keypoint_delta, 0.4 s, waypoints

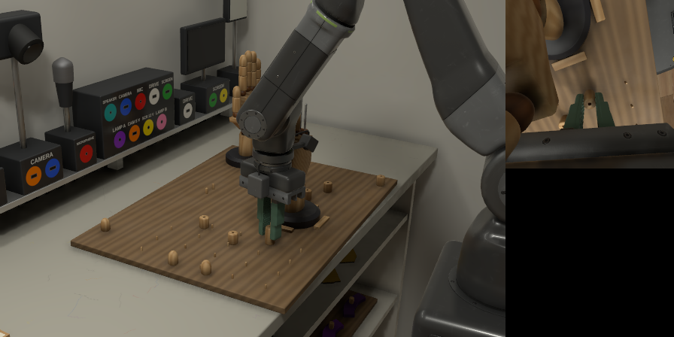R 45 545 1062, 0 100 0, 73 0 -68, 16. Base. Camera 585, 1 38 93, 100 -3 0

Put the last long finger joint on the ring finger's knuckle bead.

R507342514510499488488500511 B500500500
